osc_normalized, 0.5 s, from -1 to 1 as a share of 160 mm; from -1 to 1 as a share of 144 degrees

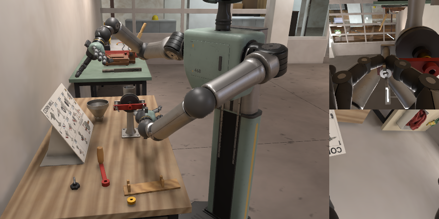R 461 -409 414, 68 53 -51, -24 82 53, 126, tips 0 -86 138, 23 83 141, 0 84 141, -23 84 141. L 239 -301 182, -60 -80 -5, 79 -60 9, 0, tips 0 10 144, 23 -86 142, 0 -7 144, -23 -78 145. Base. Camera 1074 724 696, -64 -68 -36, -73 69 1

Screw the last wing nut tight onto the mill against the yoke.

[-0.001, 0.004, 0.002, 0.000, 0.000, 0.000, -1.00, 0.000, 0.000, 0.000, 0.000, 0.000, 0.000, 0.000, 0.000, 0.000, 0.000, 0.000, 0.000, 0.000, 0.007, 0.003, -0.241, -0.339, -0.003, 1.00, 0.000, 0.000, 0.000, 0.000, 0.000, 0.000, 0.000, 0.010, -0.001, 0.000, 0.000, 0.000, 0.001, -0.001, 0.000]
